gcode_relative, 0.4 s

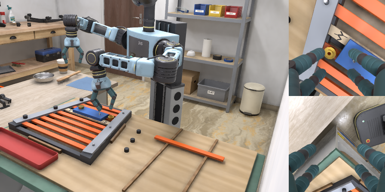R 400 -241 198, 0 0 -100, -94 34 0, 60, tips 19 -38 131, 19 38 131, -19 37 131, -19 -38 131. L 431 222 100, -7 21 -98, 83 -53 -18, 34, tips 18 25 131, 19 -25 131, -19 -25 131, -19 25 131. Base. Camera 903 1178 587, -54 -75 -38, -82 57 4

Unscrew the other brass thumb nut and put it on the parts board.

T2 G91 G1 X20.0 Y-27.3 Z-0.6 A-6.1 B4.6 C-45.9 S33.6
